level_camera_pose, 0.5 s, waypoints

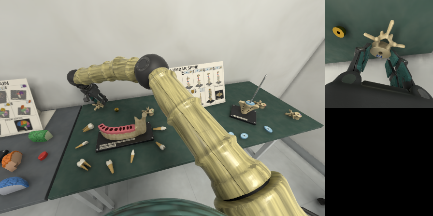R -427 510 682, 11 92 37, -96 0 29, 49. Base. Head -6 40. Camera 572, 0 65 76, 100 0 0
R393627421511592537404500529049 B500500500 E500500

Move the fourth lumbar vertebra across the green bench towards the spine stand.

R405601418519592533413500549039
